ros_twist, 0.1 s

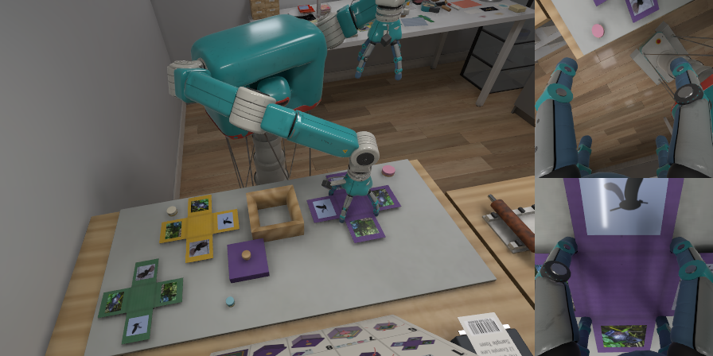R 522 10 24, -1 1 -100, -41 91 1, 126, tips 0 -71 123, 71 0 122, 0 71 122, -71 0 122. L 351 205 326, 0 0 -100, 0 -100 0, 126, tips 0 73 123, 73 0 123, 0 -73 123, -73 0 123. Base. Camera 911 -437 729, -64 29 -72, 49 87 -9

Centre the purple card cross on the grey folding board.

right_twist: {linear: {x: 0.000, y: 0.000, z: 0.000}, angular: {x: 0.00, y: 0.00, z: 0.00}}
right_gripper: {position: 0.112}
right_thumb: {thumb_x: 0.000, thumb_y: 0.000, thumb_z: 0.000}
right_index: {index_x: -0.061, index_y: 0.000, index_z: 0.014}
right_middle: {middle_x: 0.000, middle_y: -0.070, middle_z: 0.013}
right_ring: {ring_x: 0.061, ring_y: 0.000, ring_z: 0.014}
left_twist: {linear: {x: 0.000, y: 0.000, z: 0.000}, angular: {x: 0.00, y: 0.00, z: 0.00}}
left_gripper: {position: 0.126}
left_thumb: {thumb_x: 0.000, thumb_y: 0.000, thumb_z: 0.000}
left_index: {index_x: 0.000, index_y: 0.000, index_z: 0.000}
left_middle: {middle_x: 0.000, middle_y: 0.000, middle_z: 0.000}
left_ring: {ring_x: 0.000, ring_y: 0.000, ring_z: 0.000}
cmd_vel: {linear: {x: 0.000, y: 0.000}, angular: {z: 0.00}}
